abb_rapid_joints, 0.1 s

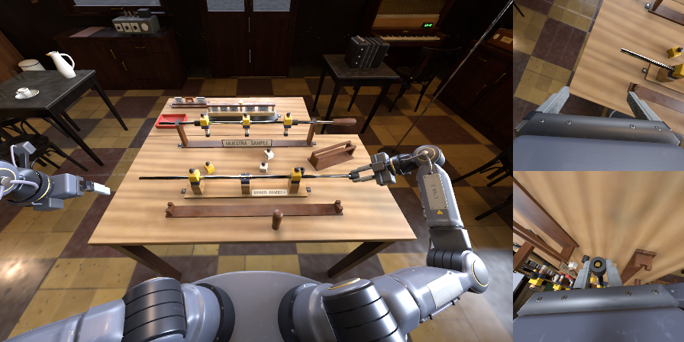R joints 73 83 110 74 112 -94 87, 508 -396 97, 25 64 -72, -94 -1 -34, 27. L joints 115 53 130 108 109 -89 23, 326 487 237, 40 12 -91, 29 -96 0, 110. Torso joints 487. Base. Head 0 50. Camera 49 0 676, 64 0 -77, 0 -100 0
T_ROB_R: MoveAbsJ [72.5,83.0,110.2,74.1,111.6,-94.3,86.8], vmax, fine, tool0;
T_ROB_R: g_MoveTo 26.8;
T_ROB_L: MoveAbsJ [114.7,52.9,129.7,108.0,108.8,-88.5,23.2], vmax, fine, tool0;
T_ROB_L: g_MoveTo 110.0;
Set_torso [486.6];
Set_base [0.0,0.0,0.0];
Set_head [-0.1,49.9];

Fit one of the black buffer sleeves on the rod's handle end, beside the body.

T_ROB_R: MoveAbsJ [72.6,83.3,109.9,76.5,111.6,-93.0,88.7], vmax, fine, tool0;
T_ROB_R: g_MoveTo 16.9;
Set_base [0.0,-0.2,0.0];
